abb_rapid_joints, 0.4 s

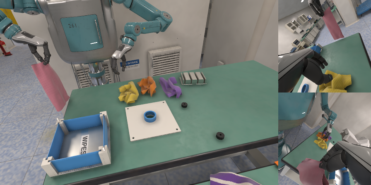R joints 123 53 -128 120 -57 38 137, 381 -150 253, 0 0 -100, 6 100 0, 0, tips 14 39 124, 18 50 125, 3 47 125. L joints 13 59 -34 136 47 -56 7, 344 175 133, 6 -6 -100, -65 75 -8, 32, tips 15 -23 124, 21 -70 125, 4 -70 125. Torso joints 366. Base. Camera 1102 175 503, -81 10 -57, 18 98 -8
T_ROB_R: MoveAbsJ [122.5,53.0,-127.7,119.9,-56.7,38.2,137.3], vmax, fine, tool0;
T_ROB_R: g_MoveTo 0.0;
T_ROB_R: Set_thumb [13.7,38.6,124.3];
T_ROB_R: Set_index [17.6,50.5,125.4];
T_ROB_R: Set_middle [3.4,46.6,125.5];
T_ROB_L: MoveAbsJ [13.0,58.7,-33.5,136.0,47.0,-55.7,7.1], vmax, fine, tool0;
T_ROB_L: g_MoveTo 31.7;
T_ROB_L: Set_thumb [15.1,-23.4,124.3];
T_ROB_L: Set_index [21.2,-70.3,125.4];
T_ROB_L: Set_middle [4.0,-70.0,125.1];
Set_torso [365.7];
Set_base [0.0,0.0,0.0];

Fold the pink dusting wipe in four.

T_ROB_R: MoveAbsJ [121.9,54.1,-127.6,119.4,-56.4,39.1,135.3], vmax, fine, tool0;
T_ROB_R: g_MoveTo 0.4;
T_ROB_R: Set_thumb [17.3,56.8,117.7];
T_ROB_R: Set_index [19.1,35.3,119.9];
T_ROB_R: Set_middle [4.3,41.2,122.5];
T_ROB_L: g_MoveTo 31.5;
T_ROB_L: Set_thumb [15.1,-23.3,124.4];
T_ROB_L: Set_middle [3.9,-69.9,125.0];
